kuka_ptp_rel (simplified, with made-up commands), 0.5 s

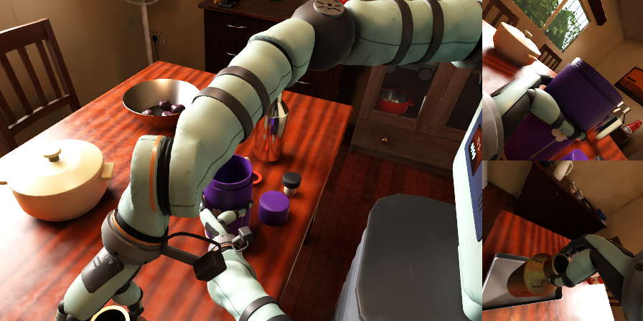R joints 103 -6 -88 57 94 -51 49, 422 281 272, 0 0 -100, 55 83 0, 37, tips 12 13 104, 17 62 106, 3 62 105. L joints 19 3 -35 66 146 -27 -31, 447 -103 128, -3 -100 3, -100 3 0, 81, tips 13 13 102, 18 -97 98, 4 -98 100. Torso joints 329. Base. Camera 227 407 674, 28 -73 -63, -92 -38 4

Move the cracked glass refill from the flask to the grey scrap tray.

R: PTP_REL {A1 -4.40, A2 -2.97, A3 -2.23, A4 -3.56, A5 -3.89, A6 3.20, A7 -1.05}
R: GRIP(21.7)
